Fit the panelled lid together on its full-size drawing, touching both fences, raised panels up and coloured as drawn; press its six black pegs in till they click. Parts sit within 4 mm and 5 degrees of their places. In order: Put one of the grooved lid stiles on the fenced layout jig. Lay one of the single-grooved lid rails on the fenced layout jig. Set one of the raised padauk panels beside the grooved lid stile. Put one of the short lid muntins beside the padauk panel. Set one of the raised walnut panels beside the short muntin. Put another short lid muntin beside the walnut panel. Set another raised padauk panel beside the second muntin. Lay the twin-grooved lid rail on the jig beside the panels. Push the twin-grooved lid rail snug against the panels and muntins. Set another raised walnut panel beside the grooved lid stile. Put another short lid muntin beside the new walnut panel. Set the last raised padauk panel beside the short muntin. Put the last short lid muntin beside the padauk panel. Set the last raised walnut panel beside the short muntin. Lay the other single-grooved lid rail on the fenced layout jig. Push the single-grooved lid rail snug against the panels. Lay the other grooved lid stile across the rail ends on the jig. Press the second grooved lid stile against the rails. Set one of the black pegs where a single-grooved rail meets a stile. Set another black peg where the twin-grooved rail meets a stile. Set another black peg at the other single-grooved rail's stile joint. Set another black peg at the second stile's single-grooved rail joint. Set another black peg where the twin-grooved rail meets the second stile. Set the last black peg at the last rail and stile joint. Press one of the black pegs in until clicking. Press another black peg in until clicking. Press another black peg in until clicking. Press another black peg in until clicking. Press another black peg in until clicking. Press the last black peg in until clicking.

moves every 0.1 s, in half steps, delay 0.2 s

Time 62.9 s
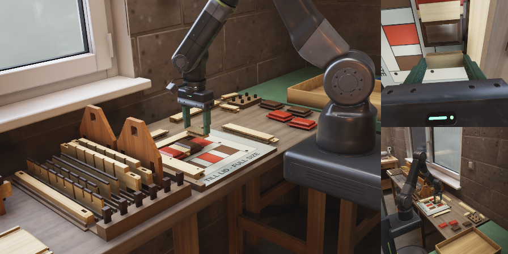C520 R493624577499600500429499571071e529486545

hold
hold
R502516500
R502534500
R502540500
R502534500
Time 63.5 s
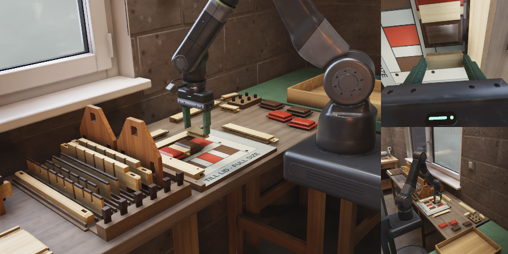C520 R493625576499600500429499571071e528487545

R500520496
R494506492
R491500488
R491500490
R496500494
